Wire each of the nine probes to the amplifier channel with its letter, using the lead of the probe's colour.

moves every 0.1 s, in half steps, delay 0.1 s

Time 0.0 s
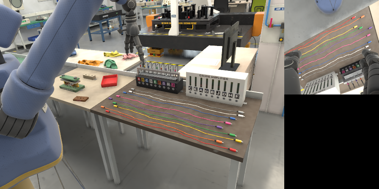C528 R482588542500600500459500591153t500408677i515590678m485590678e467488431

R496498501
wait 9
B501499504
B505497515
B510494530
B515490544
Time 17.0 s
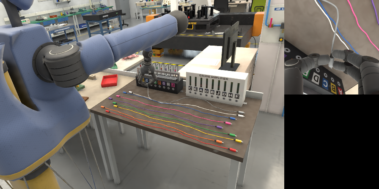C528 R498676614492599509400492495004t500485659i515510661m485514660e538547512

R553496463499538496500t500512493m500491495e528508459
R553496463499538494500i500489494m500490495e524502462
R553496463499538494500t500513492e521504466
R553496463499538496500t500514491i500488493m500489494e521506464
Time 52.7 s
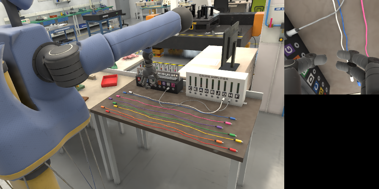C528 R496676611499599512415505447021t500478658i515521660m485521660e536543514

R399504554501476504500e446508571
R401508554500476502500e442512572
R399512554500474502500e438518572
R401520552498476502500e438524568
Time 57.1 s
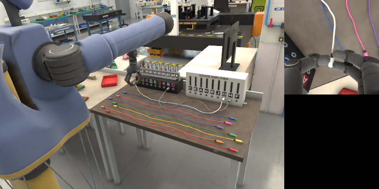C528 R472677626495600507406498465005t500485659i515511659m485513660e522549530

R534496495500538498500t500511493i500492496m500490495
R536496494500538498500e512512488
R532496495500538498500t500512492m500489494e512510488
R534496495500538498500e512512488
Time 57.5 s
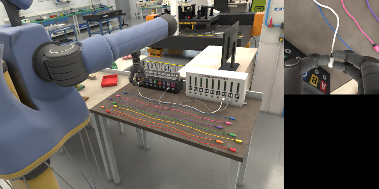C528 R479676625497600508400498492005t500485659i515511660m485513661e526551527

R534496495500538498500t500513492i500491495m500488494e509510491
R534498495500538498500
R534500495500538498500t500514491i500490494m500487493
R534500499500538498500
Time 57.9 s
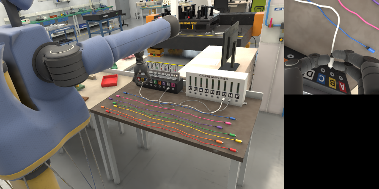C528 R487676624501600508402499521004t500485659i515511660m485513661e528553524

R533516505500534498500
R531532515500532498500t500516490i500489494m500486493
R524542523500526498500
R516540524500518498500
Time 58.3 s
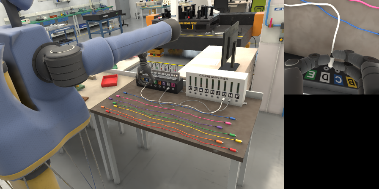C528 R495681626503600507410500544004t500486659i515511660m485513661e527559526

R508526513t500517489i500487493m500484492
R503506504502502500500
R498496498t500518488i500486492m500483491
hold
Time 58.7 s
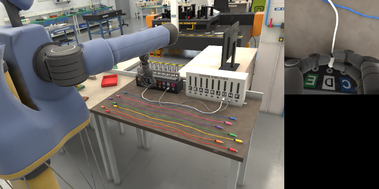C528 R497686628504600507413500550004t500486659i515511660m485513661e526562527

Rt500519487i500486491m500483490
hold
R496498501
Rt500520486i500484491m500481489
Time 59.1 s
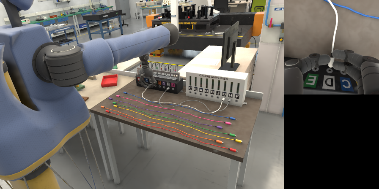C528 R497686628504600507413500549004t500486659i515511660m485513661e526562527

hold
Rt500521485i500484490
hold
Rt500522484i500483489m500480488
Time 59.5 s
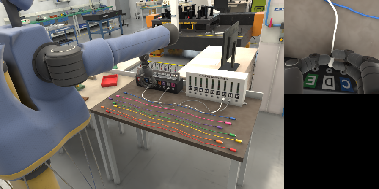C528 R497686628504600507413500549004t500486660i515510660m485513661e526562527

R498498502500502500500
R499500504498506500500e488502514
R501502508496508501500t500523483i500482488m500479487
R504502510498506500500
R504502510498504500500t500524482i500481488m500478487
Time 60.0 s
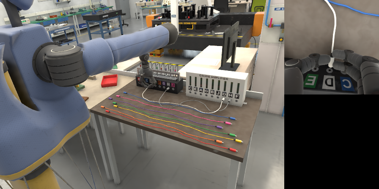C528 R497687630504600505415500553004t500486660i515510660m485513661e524562529

R505498507
R505496509
R508496511t500525481i500480487m500477486
R508496515
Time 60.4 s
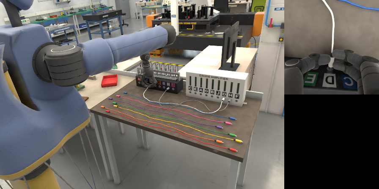C528 R498687631503600504416500554004t500486660i515510661m485513661e523563530

R511498519
R509498517
R506498511
R506498511502500500500
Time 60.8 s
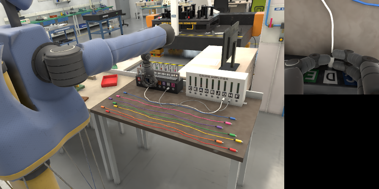C528 R499687633503600504416501554004t500486660i515510661m485513661e522563531

hold
hold
R501498504
R496498501
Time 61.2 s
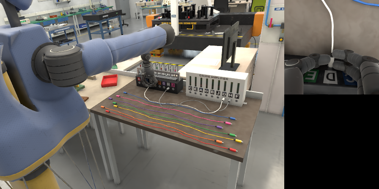C528 R499687633503600505416500554004t500486660i515510661m485513661e522563531

R496496499t500519486i500486490m500483489
Rt500507494i500498496m500494495
Rt500497498i500506499m500503498
Rt500495499i500507500m500504499
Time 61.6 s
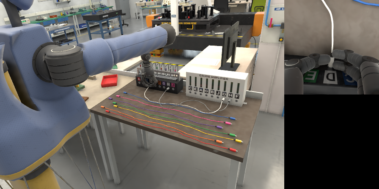C528 R499687633503600505416500554004t500486659i515511660m485514661e523563530

Ri500507501m500504500
Ri500504501
Ri500501500m500503500
hold
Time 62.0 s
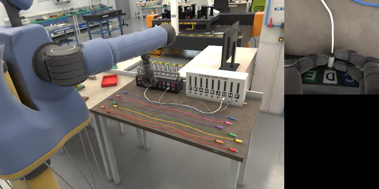C528 R499687633503600505416500554014t500481658i515517660m485518660e523563530

R498496498
R497496496t500501500
Rm500499500
hold
Rm500498500
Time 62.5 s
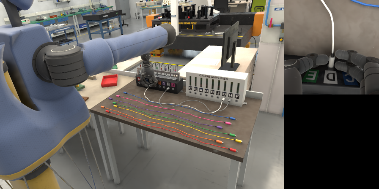C528 R499687632503600505416500554014t500482658i515517660m485518660e523563530

hold
R495486497t500496500i500504500m500503500
R493466491500496500500
R481446485500486500500
R466436477500474500500
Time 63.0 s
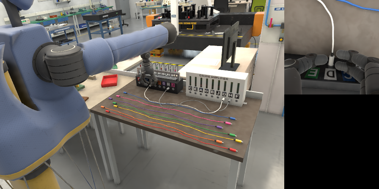C528 R498681631503600506414500550020t500478658i515521660m485520660e525559528

R452448479500466498500e503460495
R450476490500462498500e495474505
R447496500500460500500e486488514
R450506504500460500500
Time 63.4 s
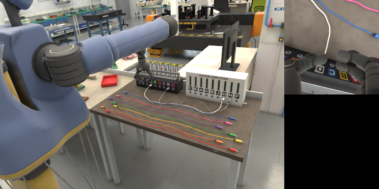C528 R490674628503600507404500529021t500478658i515521660m485521660e525553527

R450506504502460500500
R450506502502460500500
R449504500502460500500
R448504502502460500500
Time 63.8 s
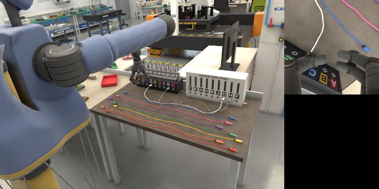C528 R478677629500600508400501496021t500478658i515521660m485521660e522551531

R450506504502462500500
R450508504502460500500
R450506504502460502500e479494520
R450504504500460502500e479494520
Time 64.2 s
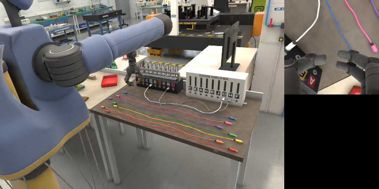C528 R468678630497600509406501467021t500478658i515521660m485521660e518550534

R448504506502460500500e477502522
R450508504502460500500e479502520
R450508504502462502500e475502522
R450506504500462502500
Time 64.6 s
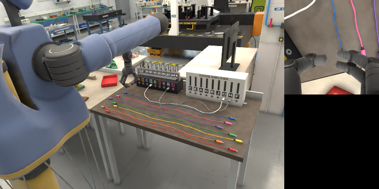C528 R457680631494599509419501441021t500478658i515521660m485521660e513549539

R450502506502460500500
R448506506502460500500
R454506505502464502500
R462504504500472502500
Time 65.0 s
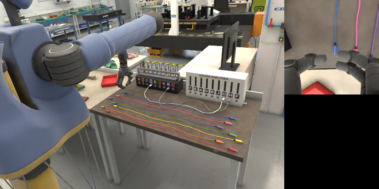C528 R448682632492599508437501423021t500478658i515521660m485521660e509548542

R474500502500482502500
R488498500500492500500
R496498499
hold
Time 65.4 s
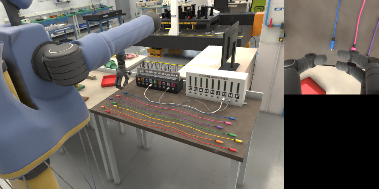C528 R444682632490599507446501416021t500478658i515521660m485521660e506548544

hold
R507514493500502498500t500503500i500499500m500499500
R516532485497504496500t500505499i500497499m500498499
R521550480497508496500t500502500i500499500m500499500
R521556480497508496500t500503499i500497499m500497499e498536502
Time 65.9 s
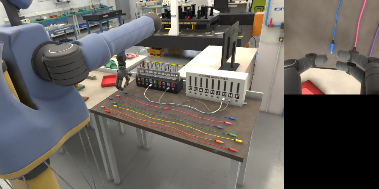C528 R447687630492599506444500417017t500481658i515520660m485520660e507552544

R514548486t500498501i500499501m500499501e493528505
R503530493500502498500e495522505
R498512498
Ri500501500
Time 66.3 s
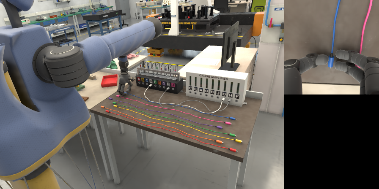C528 R450696628493600505441500419016t500480659i515518660m485519660e506555544

Ri500501500
Rt500504500i500497501m500495500
Rt500505500i500496501
Rt500505500m500495500
